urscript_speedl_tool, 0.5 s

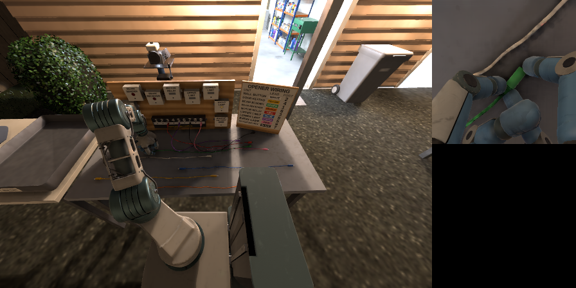R -393 704 570, 5 100 0, -9 0 100, 2, tips 0 -9 157, 43 0 158, 0 12 156, 24 0 99. Base. Head -90 48. Camera 726, 0 74 67, 100 0 0

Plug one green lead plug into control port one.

speedl(in_tool([-0.003, 0.000, -0.052, 0.00, 0.00, 0.00]), a=5)
rq_move(255)
set_thumb([0.000, 0.000, 0.000])
set_index([0.002, 0.000, -0.002])
set_middle([0.000, 0.000, 0.000])
set_ring([0.000, 0.000, 0.000])
set_base([0.000, 0.000, 0.000])
set_head([0.00, 0.00])
